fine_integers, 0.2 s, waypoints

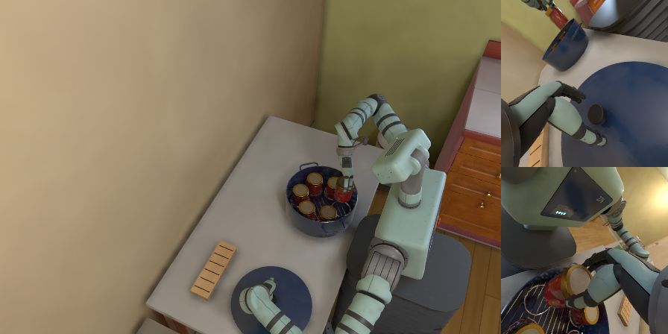R 277 -104 1060, 0 0 -100, -39 92 1, 57, tips 13 4 105, 19 73 105, 3 74 105. L 379 365 903, 0 0 -100, -8 100 0, 74, tips 13 3 104, 18 -83 106, 3 -84 106. Base. Camera 105 937 2345, 32 -57 -76, -90 -44 -4
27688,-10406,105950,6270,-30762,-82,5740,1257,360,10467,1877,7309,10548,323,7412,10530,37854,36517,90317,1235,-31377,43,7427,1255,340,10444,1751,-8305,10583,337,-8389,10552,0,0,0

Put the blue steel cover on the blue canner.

27678,-10384,106080,6271,-30766,-77,4114,1458,2960,10167,1768,5606,10420,374,6468,10408,37296,36126,87294,1371,-31374,29,3683,1259,-1791,10448,1748,-6493,10577,340,-6377,10553,36,-51,0
